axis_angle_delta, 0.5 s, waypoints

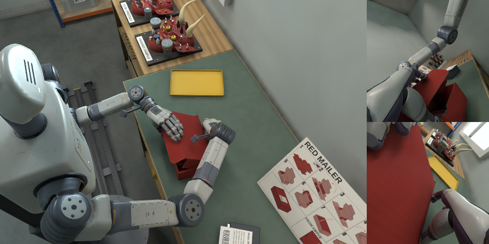R 592 51 56, 0 0 -100, 16 99 0, 96, tips 14 -16 120, 22 96 126, 6 106 125, -10 40 66, -21 39 60. L 424 68 137, 23 -67 -71, -28 65 -71, 96, tips 14 8 123, 21 -104 125, 9 -109 124, -12 -106 122, -28 -105 102. Camera 254 -497 1181, 20 50 -84, 93 -37 0

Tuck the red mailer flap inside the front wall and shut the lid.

right position: -0.4 0.1 -0.1; rotation: 0.00 0.05 1.00 1.2; thumb: 0.4 -0.1 0.0; index: 0.4 -0.4 0.1; middle: 0.0 0.0 0.0; ring: 0.0 0.0 0.1; little: 0.0 0.0 0.0
left position: 2.8 0.3 -0.4; rotation: 0.04 -0.04 1.00 6.8; gripper: 8.9; thumb: -0.1 -0.1 0.0; index: 0.0 -0.2 0.0; middle: -1.0 1.6 0.3; ring: -0.1 -0.1 -0.1; little: 0.0 0.0 0.0
